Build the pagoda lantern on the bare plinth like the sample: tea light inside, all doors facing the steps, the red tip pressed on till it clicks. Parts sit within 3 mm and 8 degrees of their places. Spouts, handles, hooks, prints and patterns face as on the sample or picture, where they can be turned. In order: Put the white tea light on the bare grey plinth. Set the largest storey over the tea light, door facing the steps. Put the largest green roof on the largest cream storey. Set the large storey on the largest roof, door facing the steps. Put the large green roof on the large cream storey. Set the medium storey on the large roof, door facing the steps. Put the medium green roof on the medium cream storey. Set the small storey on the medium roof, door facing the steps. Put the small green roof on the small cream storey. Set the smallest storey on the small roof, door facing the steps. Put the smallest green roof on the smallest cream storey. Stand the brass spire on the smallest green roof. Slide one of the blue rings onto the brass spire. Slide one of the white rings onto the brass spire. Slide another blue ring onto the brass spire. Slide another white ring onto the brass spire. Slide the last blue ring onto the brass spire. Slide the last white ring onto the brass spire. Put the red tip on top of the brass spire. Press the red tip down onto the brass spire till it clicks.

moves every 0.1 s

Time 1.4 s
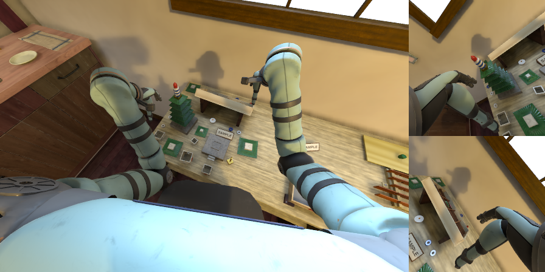C561 R547598352500600500514500599081t513490603i518589604m503590605e569605282 L453602336500600500486500401081t513510603i518411604m503410605e461618275 E508558

R500498499 L500498499
Lm500501500
Li498500500m500516499
Li497500500m500537488
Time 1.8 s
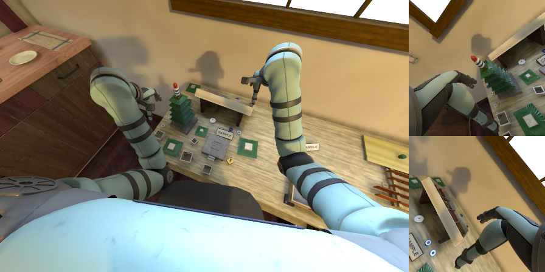C561 R547598352500600500514500599081t513490603i518589604m503590605e569605282 L453602336500600500487500401081t513510603i517411604m503419605e461618275 E508558

Li496500500m501548468
Li497500500m502537463
Li498500500m502518471
Lm501505487
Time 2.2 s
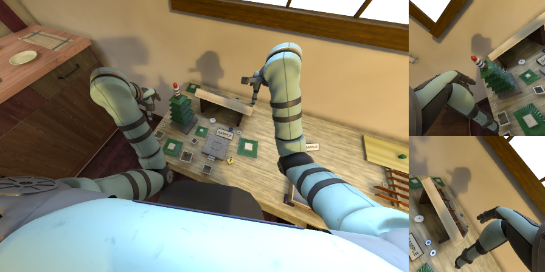C561 R547598352500600500514500599081t513490603i518589604m503590605e569605282 L453602336500600500487500401061t513510603i513411604m505463568e461618275 E508558

Lm500502494
Lm500500496
Rm500499500
Ri498500500m500484499
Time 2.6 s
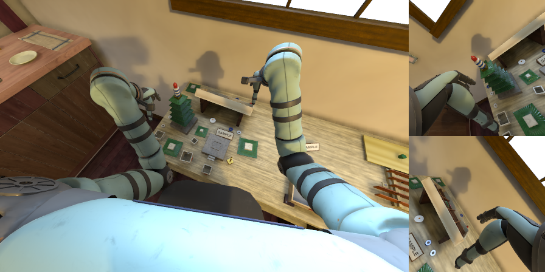C561 R547598352500600500514500599081t513490603i518589604m503589605e569605282 L453602336500600500487500401061t513511603i513411604m505463563e461618275 E508558

Ri496500500m500463488
Ri496500500m501452468
Ri497500500m502463463
Rm502482471
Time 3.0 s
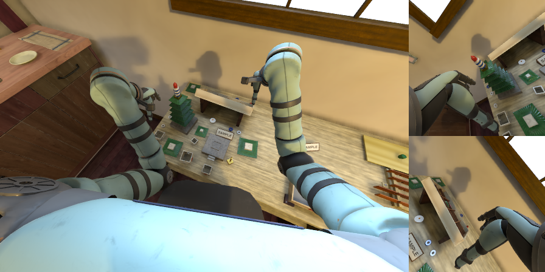C561 R547598352500600500514500599062t513490603i514589604m505539573e569605282 L453602336500600500487500401061t513511603i513411604m505463563e461618275 E508558

Rm501495487
Rm500498494
Rm500500496 Li500501500
Rt500506501i499495501 L497502503t500494501i500506501
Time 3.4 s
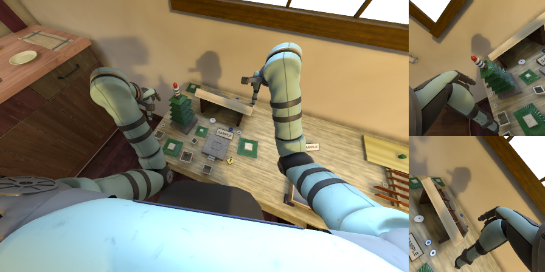C561 R547598352500600500514500599060t513489603i513589604m505536564e569605282 L453602336500600500487500401061t513511603i513411604m505463563e461618275 E508558

Rt500509500i499490498 L493506509t500491500i499510498e460508502
Rt500512495i500488494 L488512518500502500500t500490497e434508502
Rt500513488i500487487 L483518526500504499500i500505496e421502501
Rt500512487i501489488 L480522530501504499500t500495500i500503500e433496501
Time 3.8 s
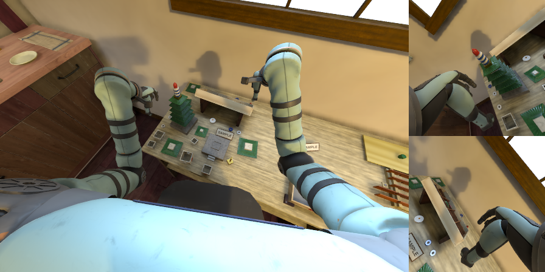C561 R547598352500600500514500599040t513503600i513574599m505537563e569605282 L448608344499600499484499401045t513500602i513422602m505463563e437620276 E508558

Rt500508493i500497497 L478523532501504499500t500491500i501510499m500500498e458494501
Rt500506499i501495499m500500499 L479522532501504500500t500500499i500500499m500500499
Rt500499499i500499499 L481521532501504500500t499502497m500501500
Rt500501499i500498499 L484518527501503500500m500500501
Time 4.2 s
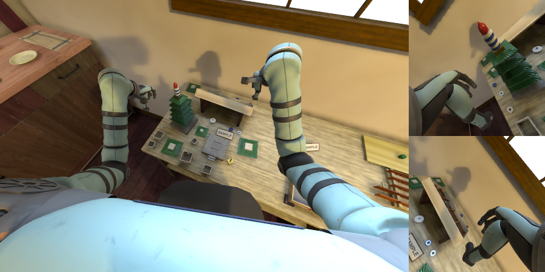C561 R547598352500600500514500599029t513510593i513567593m505537562e569605282 L438620359500600499477499403041t513498601i513424601m505464562e424617278 E508558

Rt500509497i500493498m500500498 L487513520502502500500t500502499
Rt500501498i500500499m500500501 L492507511
Rt500502499i501496498m500499500 L497502504t499500500
Rt500496500i500504500m500500501 Lt500501500
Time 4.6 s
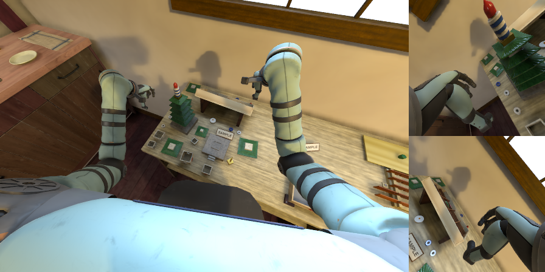C561 R547598352500600500514500599024t513514591i514564591m505536562e570605282 L435623364500600500476500403043t512499600i513423601m505463562e422615279 E508558

L502498499500500500500t500501500
Rt500498500i499503500 Lt501500500
hold
hold
L500498498
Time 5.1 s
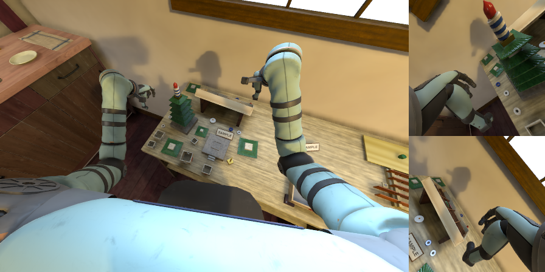C561 R547598352500600500514500599028t513512591i513567591m505537562e569605282 L436623364500600500476500403043t513499600i513423601m505463562e422615279 E508558

R501497497 L501497497
L501496498
hold
hold
hold
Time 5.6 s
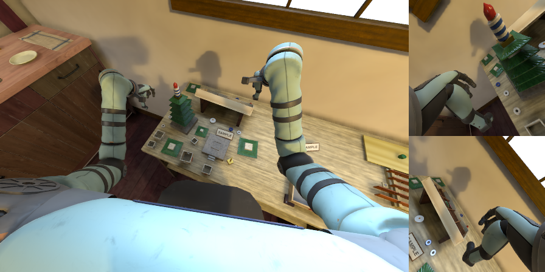C561 R547598352500600500514500599028t513512591i513567591m505537562e569605282 L436622364500600500476500403043t513499600i513423601m505463562e422615279 E508558

B497501500
B488503500
L500498497 B481505500
B484505500
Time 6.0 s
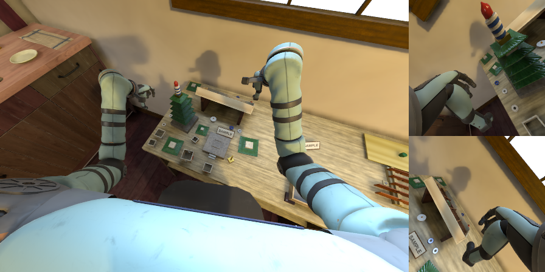C561 R547598351500600499514501599028t513512591i513567591m505537562e568605280 L435623363500600499476499403043t513499600i513423601m505463562e421615277 E508558

B493506500
B500514499
B502529498
B503542497
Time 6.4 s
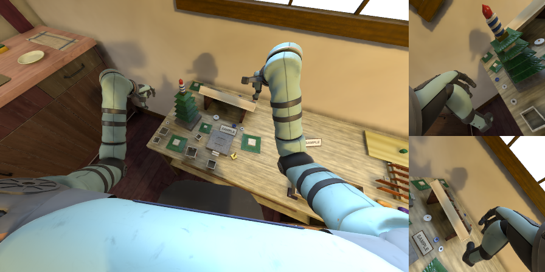C560 R546598353499600500514500599028t513512591i513567591m505537562e565605285 L435622365499600500476500403043t513499600i513423601m505463562e418616282 E508558

B503551497
B502553497
B501549497
B501539498
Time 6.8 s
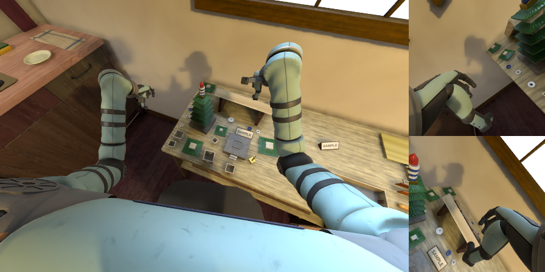C561 R548597352501600500514500599028t513512591i513567591m505537562e572605282 L436623363501600500476500403043t513499600i513423601m505463562e424616279 E508558

B501524499
hold
hold
hold
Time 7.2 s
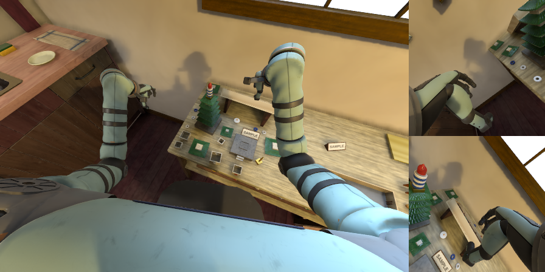C561 R548598352500600500514500599028t513512591i513567591m505537562e571605281 L437622363500600500476500403043t513499600i513423601m505463562e423615279 E508558

hold
hold
hold
hold
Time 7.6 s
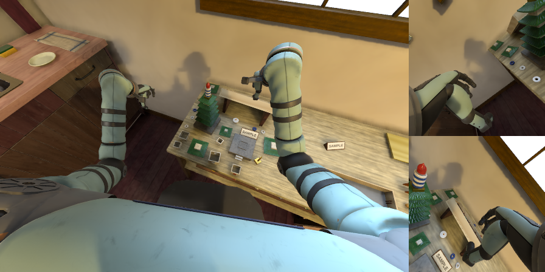C561 R547598352500600500514500599028t513512591i513567591m505537562e570605282 L436623364500600500476500403043t513499600i513423601m505463562e422615279 E508558

hold
hold
hold
R500499498 L500499499
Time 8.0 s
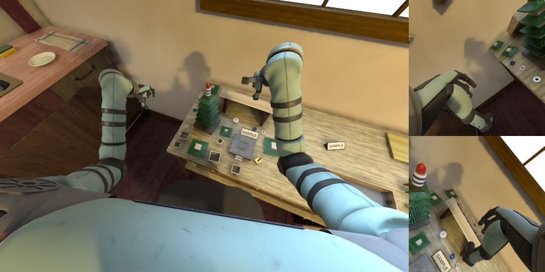C561 R547598352500600500514500599028t513512591i513567591m505537562e569605282 L436622364500600500476500403043t513499600i513423601m505463562e421615279 E508558

R499505499e516501504 L499505499e491503500
R500514500e526506507 L500514499e482510501
R501522500e517517506 L500521499e479516501
R501525500e506524503 L501525500e479517500
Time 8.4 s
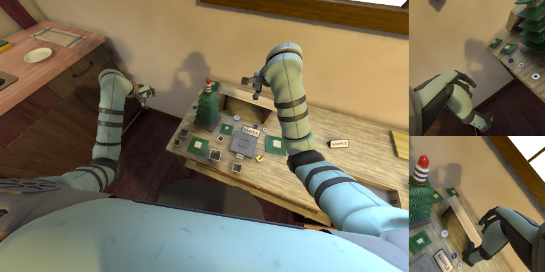C562 R547599350500600500514500599028t513512591i513567591m505537562e576603282 L435623362500600500476500403043t513499600i513423601m505463562e415614277 E508558

R501524499499500500500e501525502 L501524500500500500500e481515500
R501520498e499524503 L500519498e484514502
R500518498e498524504 L500517498e484513502
R500517498e500523505 L500517499e482512503
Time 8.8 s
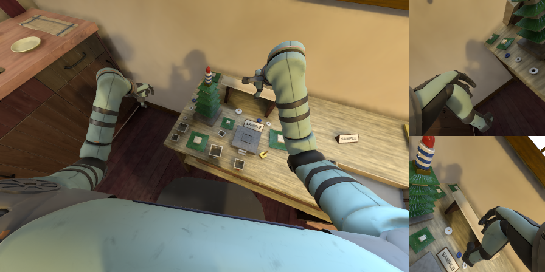C563 R546600346500600499514501599028t513512591i513567591m505537562e575604278 L435624358500600499476499403043t513499600i513423601m505463562e407610273 E508558

R501515499e508519507 L500515499e479509504
R501510499501500500500e507517510 L501510499e476505506
Re501511508 Le478496506
hold
